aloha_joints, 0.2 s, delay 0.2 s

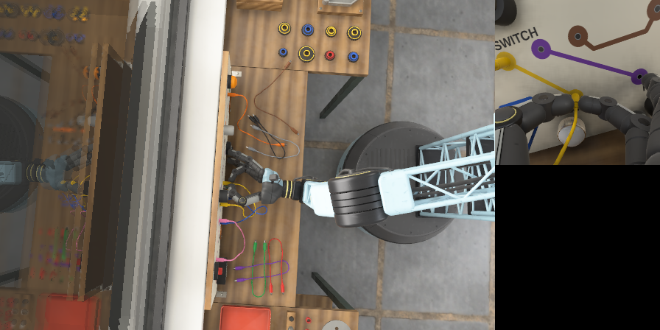R joints -13 94 -3 89 18 -93 115, 845 57 92, 100 -9 2, -8 -93 -36, 5, tips 0 -17 158, 30 94 176, 0 11 161, -30 95 177. Torso joints 805. Base. Camera 793 118 1467, 0 -9 -100, -100 -3 1
[-0.220, 1.639, -0.061, 1.552, 0.320, -1.620, 2.008, 0.03, 0.000, -0.017, 0.158, 0.030, 0.094, 0.176, 0.000, 0.011, 0.161, -0.030, 0.095, 0.177, 0.805, 0.000, 0.000, 0.000]

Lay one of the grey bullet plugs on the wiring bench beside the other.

[-0.223, 1.546, -0.088, 1.695, 0.243, -1.513, 2.045, 0.12, 0.000, -0.024, 0.158, 0.030, 0.109, 0.169, 0.000, 0.020, 0.161, -0.030, 0.109, 0.169, 0.806, 0.000, 0.000, 0.000]
